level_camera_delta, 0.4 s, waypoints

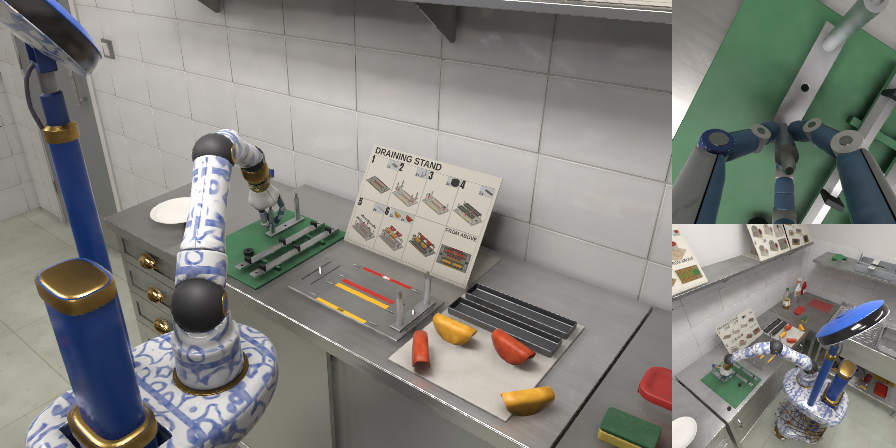R -229 859 1641, 11 94 33, 75 14 -65, 10, tips 0 -13 146, 11 6 146, -12 8 146. Base. Camera 1816, -2 47 88, 100 4 0

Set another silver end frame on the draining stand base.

R505472486500500500505t500523486i473484478m528483479
